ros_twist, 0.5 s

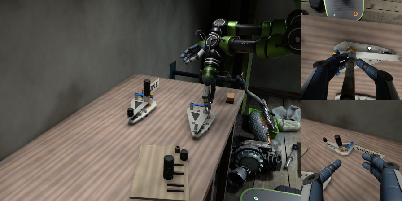R 577 -135 212, 75 33 -57, 40 -91 0, 49, tips 0 -34 145, 12 33 146, -12 33 146. L 451 64 96, 0 0 -100, 16 99 0, 19, tips 0 19 145, 12 -18 147, -12 -18 147. Base. Camera 396 1188 596, 24 -88 -41, -97 -26 0

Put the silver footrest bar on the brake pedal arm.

right_twist: {linear: {x: 0.000, y: 0.000, z: 0.000}, angular: {x: 0.00, y: 0.00, z: 0.00}}
right_gripper: {position: 0.050}
right_thumb: {thumb_x: 0.000, thumb_y: 0.000, thumb_z: 0.000}
right_index: {index_x: 0.000, index_y: 0.000, index_z: 0.000}
right_middle: {middle_x: 0.000, middle_y: 0.000, middle_z: 0.000}
left_twist: {linear: {x: 0.000, y: 0.000, z: -0.023}, angular: {x: 0.00, y: 0.00, z: 0.00}}
left_gripper: {position: 0.005}
left_thumb: {thumb_x: 0.000, thumb_y: 0.000, thumb_z: 0.000}
left_index: {index_x: 0.000, index_y: 0.000, index_z: 0.000}
left_middle: {middle_x: 0.000, middle_y: 0.000, middle_z: 0.000}
cmd_vel: {linear: {x: 0.000, y: 0.000}, angular: {z: 0.000}}
